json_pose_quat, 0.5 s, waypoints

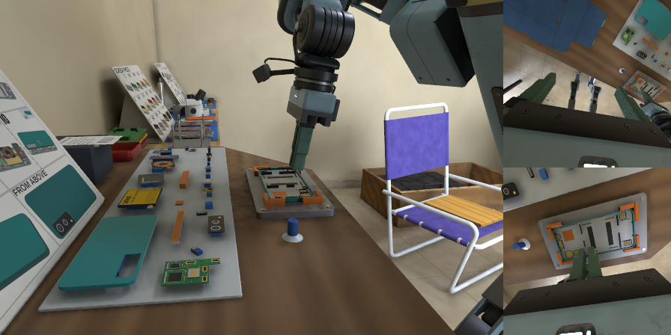R 396 -253 58, 17 -5 -98, -26 -97 0, 6. L 500 73 284, 0 0 -100, 0 -100 0, 110. Base. Camera 669 261 226, -33 -90 -30, -94 35 -1
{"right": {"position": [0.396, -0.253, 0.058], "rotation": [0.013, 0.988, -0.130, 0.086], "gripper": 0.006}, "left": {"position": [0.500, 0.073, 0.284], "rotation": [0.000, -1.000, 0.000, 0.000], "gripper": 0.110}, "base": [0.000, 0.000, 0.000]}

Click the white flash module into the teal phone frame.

{"right": {"position": [0.393, -0.238, 0.036], "rotation": [0.010, 0.988, -0.130, 0.086], "gripper": 0.004}}
